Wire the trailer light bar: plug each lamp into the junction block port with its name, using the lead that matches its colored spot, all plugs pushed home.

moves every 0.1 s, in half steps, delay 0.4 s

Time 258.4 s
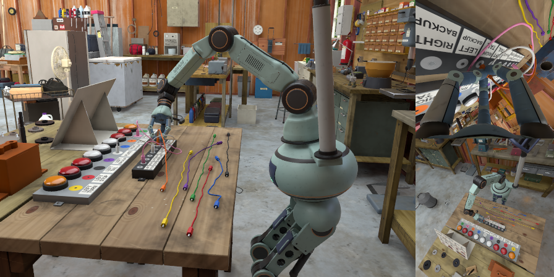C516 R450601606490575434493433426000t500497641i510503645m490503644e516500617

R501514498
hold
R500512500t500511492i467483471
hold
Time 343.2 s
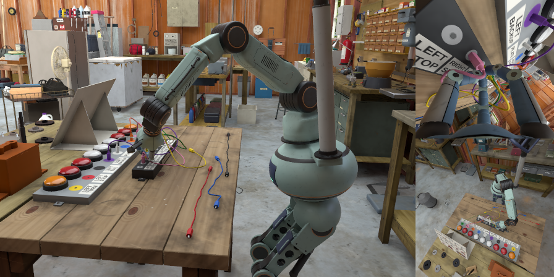C516 R446602559476575562468434568000t500497641i510503644m490502644e518500554

hold
hold
R500506500t500514490i469482473
R500502500t500506495i477487482m525489481
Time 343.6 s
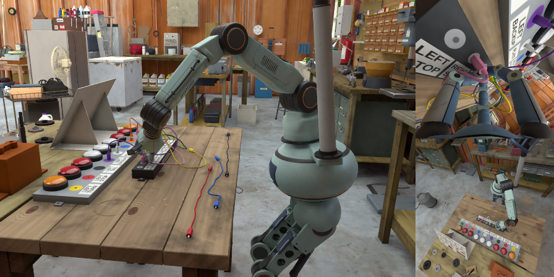C516 R446603559476575562468434568000t500499640i509505644m489502645e517501554

Rt500491503i494497496m507499495
R500502500t500480506i508505502m493508501
R501502498t500479507i511508503m491509502
R501498498t500481505i512509503m490511502
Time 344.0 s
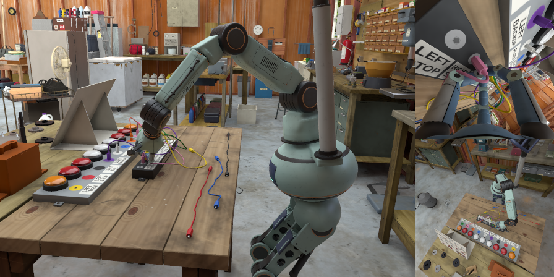C516 R446603559476575562468434568000t500499640i509505644m489502645e517500554

R502494494t500485504i507505501m494506501
R505488489t500486504i502501500m499502500
R508480481t500488504i499499500
R509470475t500491503
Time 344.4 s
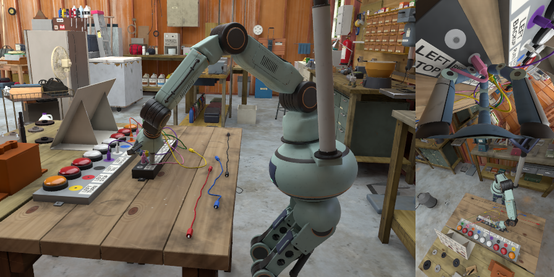C516 R446603559476575562468434568023t500484644i518510647m482509646e518500554

R511460469501498498500
R515452467503494495500t500503499
R521436471506484487500t500508498
R525420480510474480500t500508498
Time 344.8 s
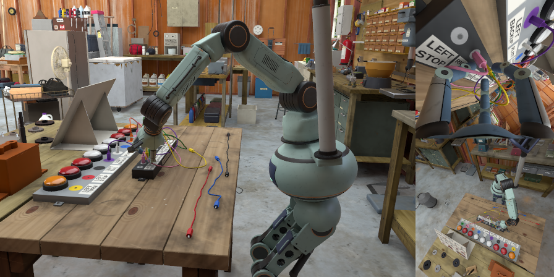C516 R447598555476575562468434568034t500470649i520511647m480512646e520498553

R522422495513464473500
R518436512517454466500
R521448526521450461500
R529456533522448459500
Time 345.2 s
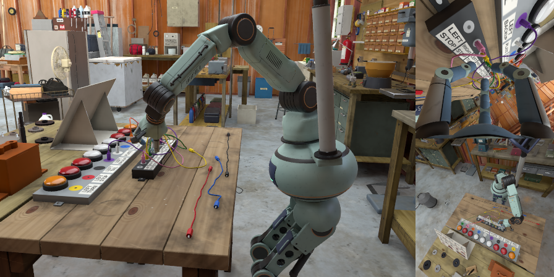C516 R452584549475574562454435560030t500476647i519511647m481511646e526491553

R536470540522446459500
R541484548523446458500
R542496549523446458500
R542504549523448458500
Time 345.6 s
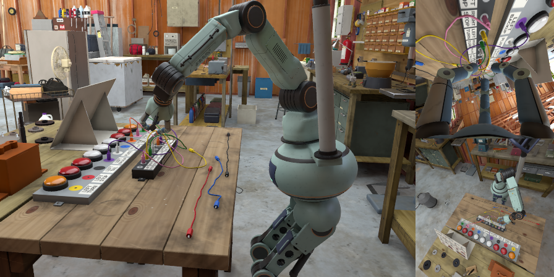C516 R457572553472573563420446527029t500477647i519511647m481511646e534481558

R542510549526448457500
R542512549524448459500
R543512547526448457500
R543514547526448457500
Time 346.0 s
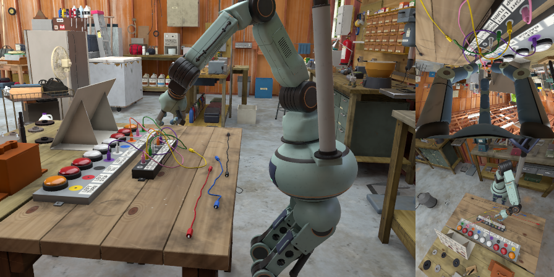C516 R465570563469572563405470487029t500477647i519511647m481511646e540475564

R541520548527448458500
R539524547527448458500
R536528544527450458500
R534534543530450457500
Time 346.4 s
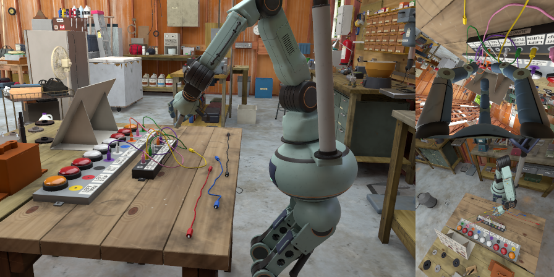C516 R476573575466570563418511443029t500478647i519511647m481511646e548469571

R530540541530450457500
R528544537530450457500
R525550535530450457500
R521552533529450459500
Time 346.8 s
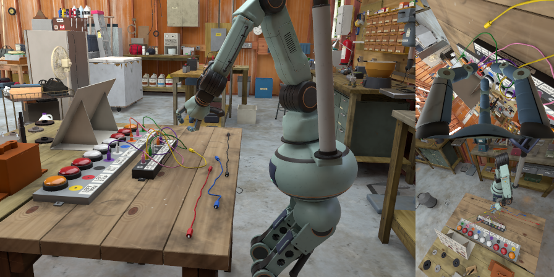C516 R484579585462567564455547424029t500478647i519511647m481511646e550467574

R518554531528454461500
R516552527526460467500
R512546522519470474500
R511536517514482483500
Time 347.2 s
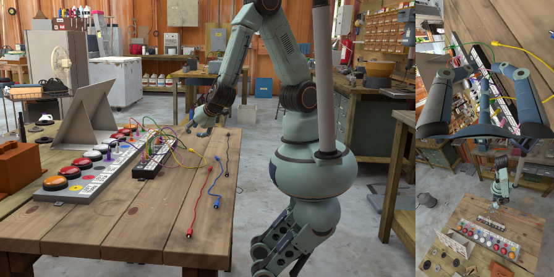C516 R489590593459566564504571430029t500478647i519511647m481511646e544470573

R506520509505492492500
hold
R500500500500500500500
hold
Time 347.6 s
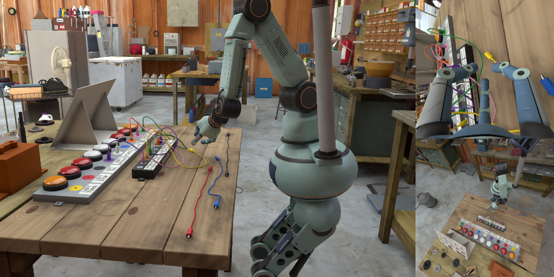C516 R492600598458564564534577446029t500478647i519511647m481511646e536476571

hold
R492506512
R486512525
R480522535499498502500
R475530539
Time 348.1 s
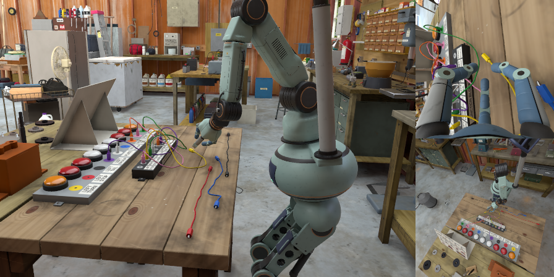C516 R493601598458564564536577447029t500478647i519511647m481511646e535476570

R478530534
R485526523
R491522513
R496518507
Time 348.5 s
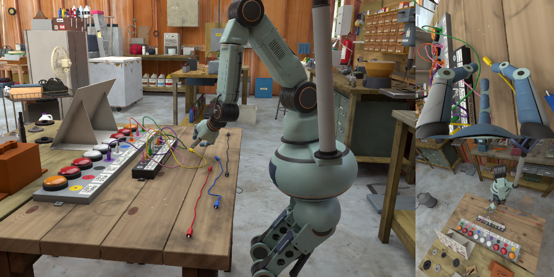C516 R490604603457564563536577447029t500478647i519511647m481511646e531479573

R498512503
R498506503
R499504502
hold
